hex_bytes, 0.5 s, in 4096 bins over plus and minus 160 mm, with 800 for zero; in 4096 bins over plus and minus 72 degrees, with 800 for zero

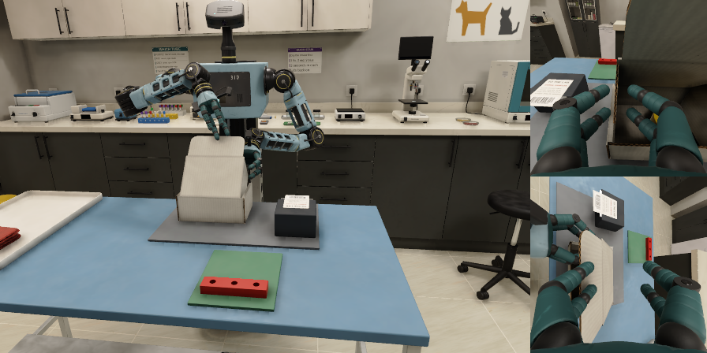R -154 225 1107, 35 74 -57, -11 -57 -81, 64, tips 18 -40 131, 19 40 131, -19 40 131, -19 -40 131. L -74 367 1101, -11 27 -96, -99 -2 11, 23, tips 19 19 131, 19 -20 131, -19 -19 131, -19 19 131. Base. Camera 514, -1 33 94, 100 2 0

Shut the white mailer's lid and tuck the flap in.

8007FE7FB8008008006DE80080080080080080080080080080080580E79A75C6CA6DD7A7936CBA800800800800800800800800800800800800800800800
